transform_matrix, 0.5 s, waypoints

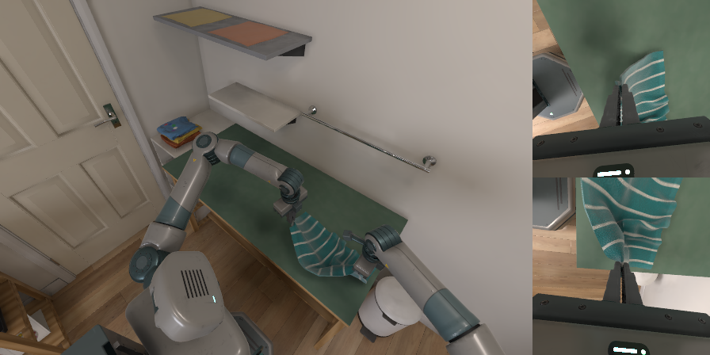R 547 -248 170, 14 0 -99, 99 0 14, 4. L 551 60 169, 14 -2 -99, 98 -16 14, 5. Base. Camera 68 -214 995, 52 44 -73, 66 -75 2
right matrix: 0.003 0.990 0.143 0.547 1.000 -0.004 0.003 -0.248 0.003 0.143 -0.990 0.170; gripper: 0.004
left matrix: 0.159 0.977 0.140 0.551 0.987 -0.159 -0.017 0.060 0.006 0.141 -0.990 0.169; gripper: 0.005
base: 0.000 0.000 0.000

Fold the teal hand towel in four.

right matrix: 0.003 0.976 0.217 0.554 1.000 -0.004 0.002 -0.231 0.002 0.217 -0.976 0.213; gripper: 0.000
left matrix: 0.073 0.975 0.209 0.555 0.997 -0.073 -0.009 0.113 0.006 0.209 -0.978 0.213; gripper: 0.000
